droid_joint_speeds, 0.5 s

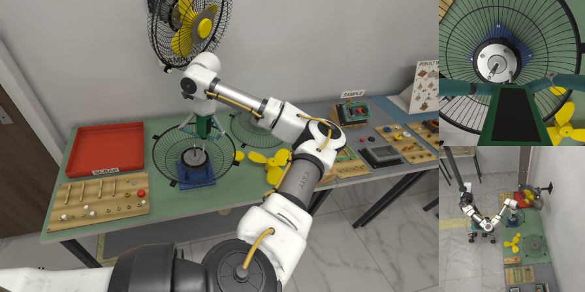R joints 88 44 -77 108 89 -100 132, 578 -187 988, 1 0 -100, 35 -94 0, 26, tips 0 -20 165, 16 10 165, -17 10 165. Torso joints 347. Base. Camera -39 -154 1601, 69 -10 -72, -9 -99 6

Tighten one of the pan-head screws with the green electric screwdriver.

[0.00, -0.01, -0.01, -0.01, 0.00, -0.01, 0.01, 0.94, 0.000, 0.000, 0.000, 0.000, 0.000, 0.000, -0.002, 0.000, 0.002, 0.000, 0.000, 0.000, 0.000]
